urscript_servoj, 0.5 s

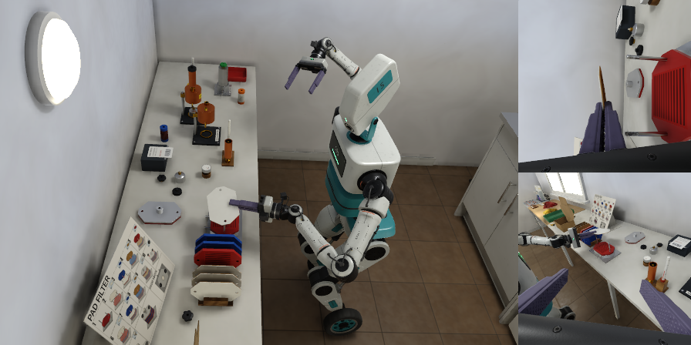R joints 92 131 -54 109 -24 91 -30, 228 -407 390, 55 67 -50, 62 -73 -28, 128. L joints 49 49 -72 123 -21 -47 5, 579 92 171, 92 -38 -9, -17 -16 -97, 3. Torso joints 312. Base. Camera 755 1380 1553, -15 -72 -68, -99 14 7
servoj([1.6073, 2.2803, -0.9500, 1.9081, -0.4142, 1.5924, -0.5259]) # right
rq_move(0) # right
servoj([0.8474, 0.8596, -1.2559, 2.1403, -0.3636, -0.8129, 0.0854]) # left
rq_move(249) # left
set_torso([0.312])
set_base([0.000, 0.000, 0.0000])

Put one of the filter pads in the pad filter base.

servoj([1.6059, 2.2792, -0.9462, 1.9065, -0.4132, 1.5934, -0.5237]) # right
servoj([0.7364, 0.8499, -1.2837, 2.0359, -0.7643, -0.5959, 0.1675]) # left
rq_move(254) # left
set_torso([0.311])
set_base([0.000, 0.000, -0.0001])
